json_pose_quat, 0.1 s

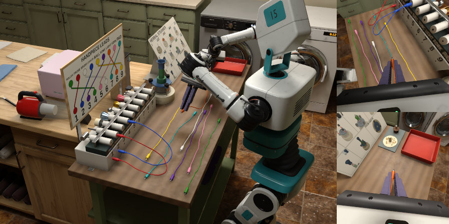R 590 -311 105, 36 -39 -85, -81 -58 -8, 11. L 450 124 108, 3 54 -84, 100 3 5, 11. Base. Camera -478 1401 1119, 52 -65 -55, -78 -63 0
{"right": {"position": [0.590, -0.311, 0.105], "rotation": [0.092, 0.848, -0.451, 0.262], "gripper": 0.011}, "left": {"position": [0.450, 0.124, 0.108], "rotation": [0.184, -0.664, -0.692, -0.216], "gripper": 0.011}, "base": [0.000, 0.000, 0.000]}

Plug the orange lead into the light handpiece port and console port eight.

{"right": {"position": [0.587, -0.268, 0.120], "rotation": [0.048, 0.879, -0.393, 0.265], "gripper": 0.000}, "left": {"position": [0.460, 0.135, 0.129], "rotation": [0.155, -0.709, -0.648, -0.231], "gripper": 0.000}}
